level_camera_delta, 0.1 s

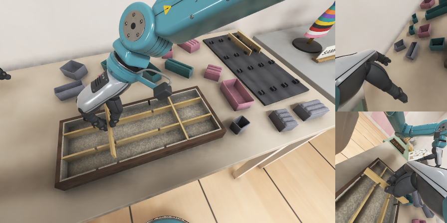R -140 310 190, -8 100 -5, -94 -9 -33, 0, tips 15 38 124, 21 52 126, 4 53 125. L -427 268 253, 0 100 0, 0 0 -100, 96, tips 15 12 123, 21 -106 124, 4 -106 125. Base. Head 0 54. Camera 394, 0 81 59, 100 0 0

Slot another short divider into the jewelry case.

R500511500493501499500t502518493i499486494m500493497 L500500500 B500500500
